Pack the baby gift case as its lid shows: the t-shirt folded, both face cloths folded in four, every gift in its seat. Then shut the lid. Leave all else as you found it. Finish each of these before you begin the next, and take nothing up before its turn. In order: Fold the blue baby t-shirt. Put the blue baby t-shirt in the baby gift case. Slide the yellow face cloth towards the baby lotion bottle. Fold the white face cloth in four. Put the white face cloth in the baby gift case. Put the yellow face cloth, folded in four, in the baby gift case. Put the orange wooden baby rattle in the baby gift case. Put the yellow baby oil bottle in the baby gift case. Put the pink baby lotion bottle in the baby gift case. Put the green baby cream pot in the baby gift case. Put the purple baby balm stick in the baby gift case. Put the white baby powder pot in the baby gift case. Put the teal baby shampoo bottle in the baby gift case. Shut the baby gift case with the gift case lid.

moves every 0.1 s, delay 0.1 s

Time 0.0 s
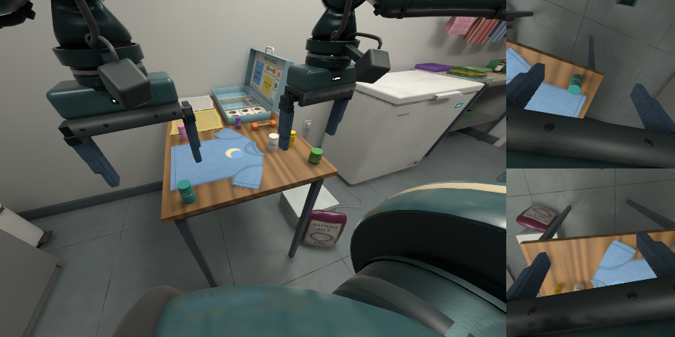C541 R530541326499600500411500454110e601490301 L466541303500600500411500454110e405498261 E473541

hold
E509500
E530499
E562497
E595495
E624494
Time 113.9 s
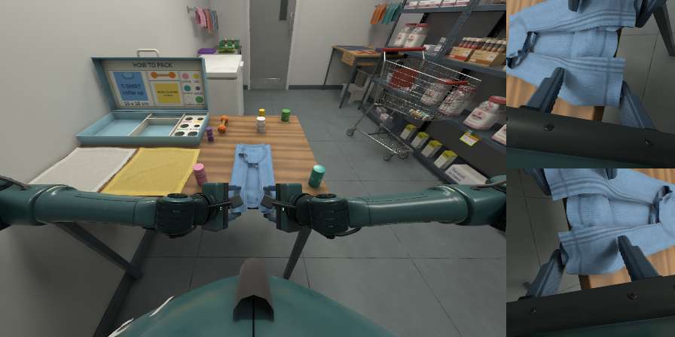C542 R512597330454564562500431572063e611552293 L493598331545564562500569428061e393551292 E500542

R500494495 L500495495
R499495495500500500490 L500495495500500500490
R500496495500501500490e500495502 L500496495500500500490
R500498495500501500490 L500498495500500500490
R500499494500500500490 L500500495500500500490
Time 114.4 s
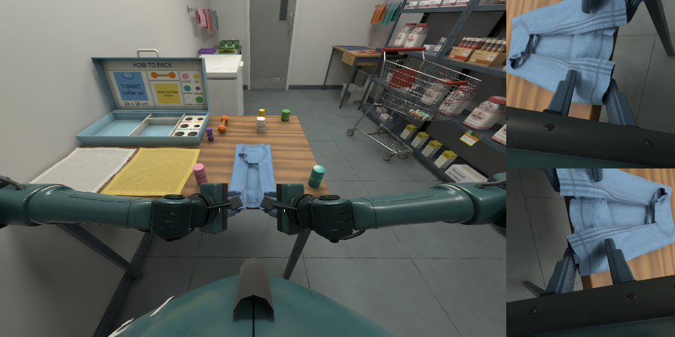C542 R512595327455564562500430571032e611551294 L493596328545564562500569428032e393551292 E500542

R500501494500500500490 L500501494500500500490
R500502494500500500490 L500501494500500500490
R499503494500500500490 L500502494500500500490
R500502496500500500492 L500502496500500500492
R500502498500500500495 L500502498500500500494
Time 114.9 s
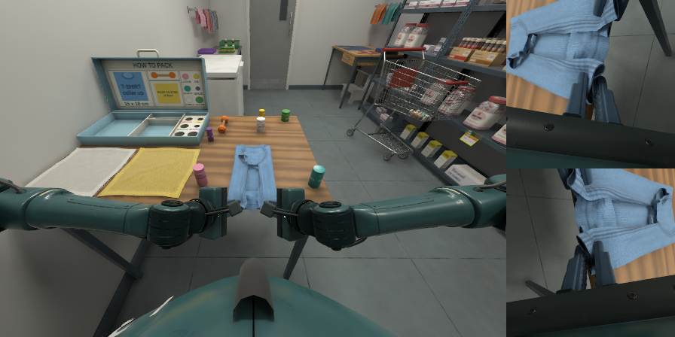C542 R512595324455564562500430571007e611552294 L493597325545564562500570428008e393552292 E500542

R501502499
hold
hold
hold
R500502500499500500490 L500503499499500500490
hold
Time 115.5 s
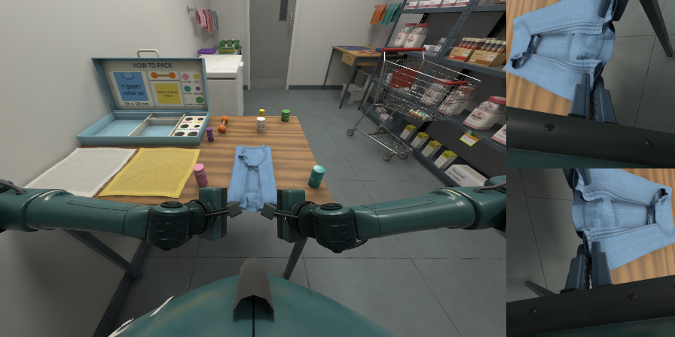C542 R512595324455563563500430571005e611552294 L493596325545563563500570429005e393552292 E500542

L500504498
hold
L500504499
hold
R500499501 L500503499
R500497501498500500500 L500501499496500500500e500494502
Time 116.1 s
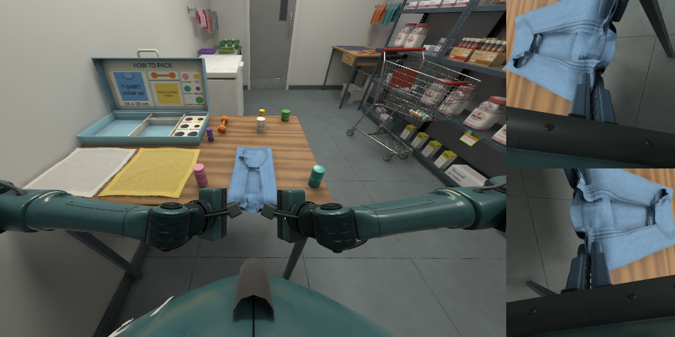C542 R512596324455564562500430572004e611552294 L493596325546563563501571429004e393552292 E500542

R501494502497500500500 L499498499495500500500e500488503
R501489502495500500500 L499493499494500501500e499487503
R501485501493500500500 L498488499492500501500e499484502
R501481501492500499500 L498482500490500501500e497479502
R502478501491500499500 L497479500490500501500e499475502
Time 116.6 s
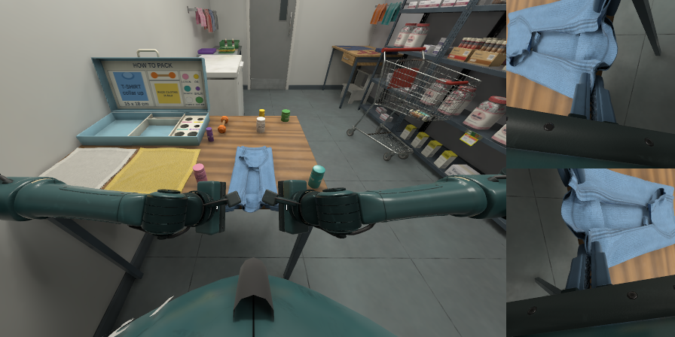C542 R512590324455569556500437577004e612547294 L492593324545570556500562422004e392547292 E500542

R503476500490500499500 L497477499490499501500
R503475499489501499500 L497476499490499501500
R503475499489501499500 L497475498489499501500
R503475498489501500500 L497475498489499501500
R503474498490501500500e501479498 L497475498489500501500
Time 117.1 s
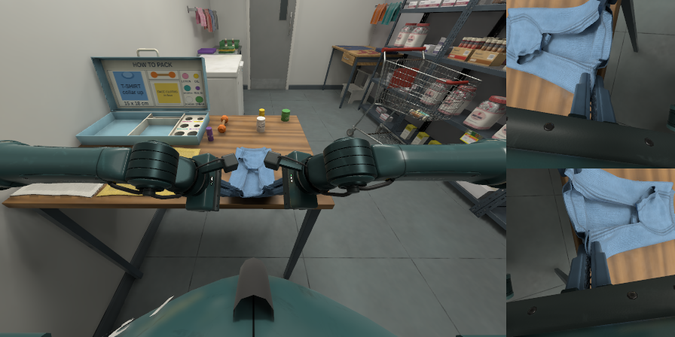C542 R514577324457579543499452588004e613535295 L490579324543580542500547412004e392534293 E500542

R502475498490500499500 L498475497489500500500
R501475497489500499500 L498475497489499500500
R501475497488500500500 L499475497490500500500
R501476498489500500500 L500476497490500500500e504485501
R500478499490500500500 L500478499489500500500
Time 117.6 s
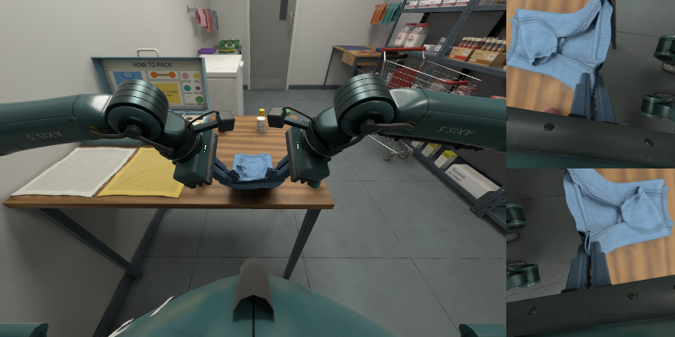C542 R515563322458587527499470595004e612526294 L489566322542587526500529404004e392526293 E500542

R500482502490500500500 L500482502489500500500
R500488507490500500500 L500488507490500500500
R500494513490500500500 L500493512491500500500
R500499517491500500500 L499499517491500500500
R501504520492500500500 L499504520492500500500
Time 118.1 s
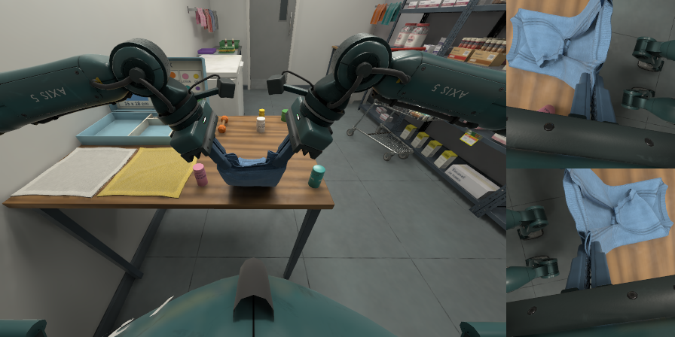C542 R515556326458590511499488599004e608523297 L489558326542590510500511401004e396523295 E500542

R501508522493500500500 L500507522493500500500
R501510523494501500500 L500509523493500500500
R500511523494501500500 L500510523494500500500
R500511522495500500500 L499511523495500500500
R501513522495500500500 L499512523495500500500
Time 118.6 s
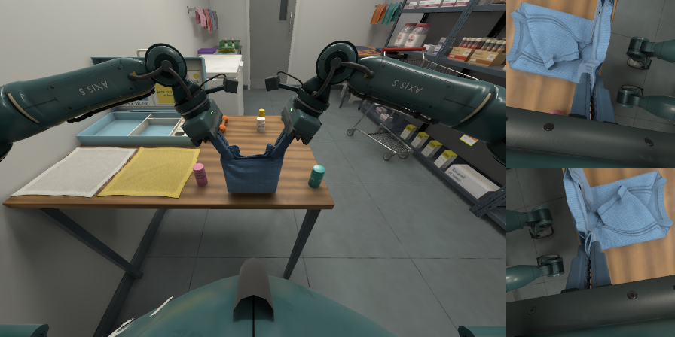C542 R515560338458591499499501600004e603526301 L489563338542591498500498400004e401526300 E500542

R501514522496500500500 L500513522496499500500
R501514522496500500500 L500514521497499501500
R500514521496500500500 L499515521497500501500
R500515520497500500500 L499515521496500500500
R501516520497500499500 L500515521496500500500
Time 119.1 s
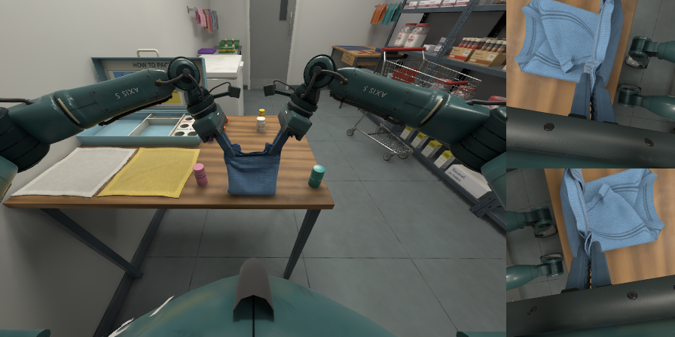C542 R515567350458590492499508600004e596531306 L489570349542590491500491400004e408530305 E500542

R501516520497500499500 L500516520497500500500
R500517520497501500500 L500517520497500500500
R500517519497501500500 L499517519497500500500
R501517517497500500500 L500516518497500500500
R501515515498500500500 L500514516498500500500
